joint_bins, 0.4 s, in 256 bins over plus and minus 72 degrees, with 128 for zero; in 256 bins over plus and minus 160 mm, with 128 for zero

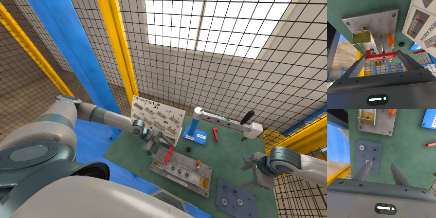R joints 78 61 -112 131 64 -70 -14, 407 -304 1012, 0 1 -100, 100 -1 0, 72. L joints 53 57 -100 123 73 -27 147, 378 108 977, -1 -71 -71, 100 -1 0, 118. Torso joints 939. Base. Camera 129 31 1668, 63 26 -73, 39 -92 0

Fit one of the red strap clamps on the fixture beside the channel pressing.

128 128 128 128 128 128 128 143 127 127 128 126 128 129 126 215 128 128 128 128
